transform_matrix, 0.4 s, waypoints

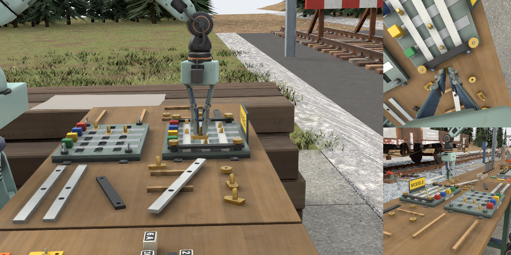R 591 88 101, -1 -3 -100, 97 -23 0, 11. Base. Camera 543 -1312 439, 2 97 -24, 100 -2 -2
matrix: 0.233 0.972 -0.012 0.591 0.972 -0.233 -0.029 0.088 -0.031 -0.005 -1.000 0.101; gripper: 0.011
base: 0.000 0.000 0.000

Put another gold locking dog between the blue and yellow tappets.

matrix: 0.692 0.717 -0.091 0.503 0.717 -0.696 -0.033 0.167 -0.087 -0.042 -0.995 0.102; gripper: 0.000
